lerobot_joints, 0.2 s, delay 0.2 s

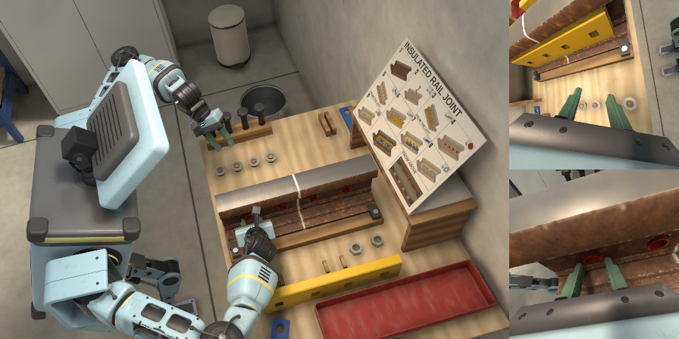R joints 111 42 -105 108 -58 28 -52, 464 -26 100, 0 81 -59, 100 0 0, 39. L joints 120 73 -88 133 -91 61 -54, 441 223 199, 35 -42 -84, -80 32 -50, 45. Torso joints 411. Base. Camera 452 -762 1316, 5 61 -79, 97 -23 -12
{"right_j1.pos": 111.4, "right_j2.pos": 42.4, "right_j3.pos": -105.2, "right_j4.pos": 108.2, "right_j5.pos": -57.9, "right_j6.pos": 28.1, "right_j7.pos": -51.7, "right_grip.pos": 36, "left_j1.pos": 120.0, "left_j2.pos": 72.5, "left_j3.pos": -87.8, "left_j4.pos": 132.6, "left_j5.pos": -91.4, "left_j6.pos": 60.9, "left_j7.pos": -54.3, "left_grip.pos": 41, "t1.pos": 410.7, "forward.pos": 0.0, "left.pos": 0.0, "turn_left.pos": 0.0}

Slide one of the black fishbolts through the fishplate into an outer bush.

{"right_j1.pos": 111.3, "right_j2.pos": 42.1, "right_j3.pos": -104.1, "right_j4.pos": 106.7, "right_j5.pos": -56.9, "right_j6.pos": 29.4, "right_j7.pos": -52.7, "right_grip.pos": 36, "left_j1.pos": 124.9, "left_j2.pos": 64.9, "left_j3.pos": -92.1, "left_j4.pos": 133.8, "left_j5.pos": -100.0, "left_j6.pos": 85.3, "left_j7.pos": -37.1, "left_grip.pos": 41, "t1.pos": 408.6, "forward.pos": 0.2, "left.pos": -0.1, "turn_left.pos": 0.0}
